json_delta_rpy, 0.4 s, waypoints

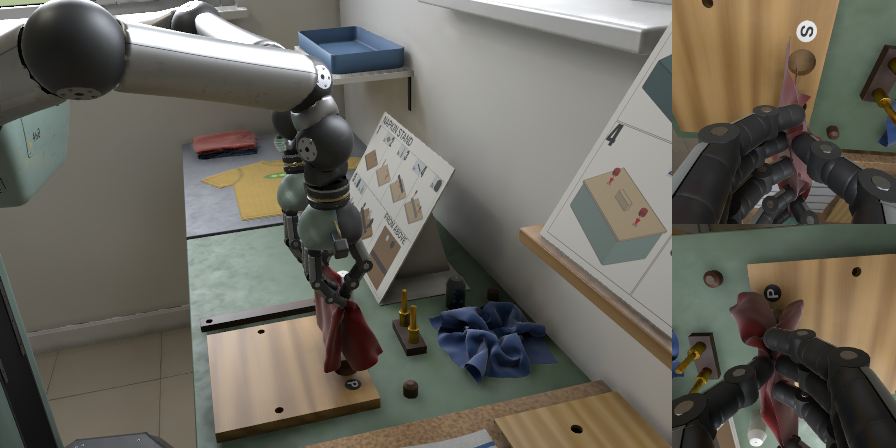R 602 -300 181, 0 1 -100, -99 -16 0, 0, tips 0 -17 143, 23 -4 144, 0 1 146, -23 -3 145. L 579 -196 180, 4 -28 -96, 99 16 0, 0, tips 0 15 143, 23 5 144, 0 -3 146, -23 3 145. Base. Camera 561 -1077 662, 6 90 -43, 99 -9 -6

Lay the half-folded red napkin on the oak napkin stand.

{"right": {"position": {"x": -105.1, "y": -18.6, "z": -97.7}, "rotation": {"roll": 0.6, "pitch": -8.7, "yaw": -0.5}, "thumb": {"thumb_x": 0.0, "thumb_y": 5.8, "thumb_z": -2.0}, "index": {"index_x": 0.0, "index_y": -0.2, "index_z": -0.5}, "middle": {"middle_x": 0.0, "middle_y": -6.1, "middle_z": -3.1}, "ring": {"ring_x": 0.0, "ring_y": -2.1, "ring_z": -0.9}}, "left": {"position": {"x": -105.5, "y": -17.1, "z": -96.9}, "rotation": {"roll": 1.9, "pitch": -8.1, "yaw": 1.3}, "thumb": {"thumb_x": 0.0, "thumb_y": -7.2, "thumb_z": -3.0}, "index": {"index_x": 0.0, "index_y": -0.2, "index_z": 0.1}, "middle": {"middle_x": 0.0, "middle_y": 4.7, "middle_z": -1.9}, "ring": {"ring_x": 0.0, "ring_y": 1.9, "ring_z": -1.0}}, "base": {"forward": 0.0, "left": 0.1, "turn_left": 0.0}}
